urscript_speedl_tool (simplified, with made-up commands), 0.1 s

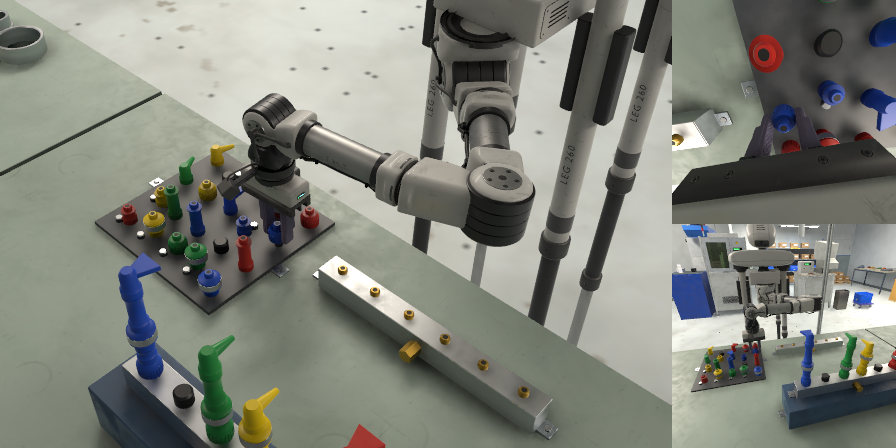R -96 934 1006, 1 100 -1, -77 1 64, 31. Base. Camera 966, 0 67 74, 100 0 0

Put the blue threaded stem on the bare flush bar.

speedl(in_tool([0.011, -0.128, -0.130, -0.01, 0.00, -0.61]), a=5)
rq_move(254)
set_base([0.000, 0.000, 0.00])
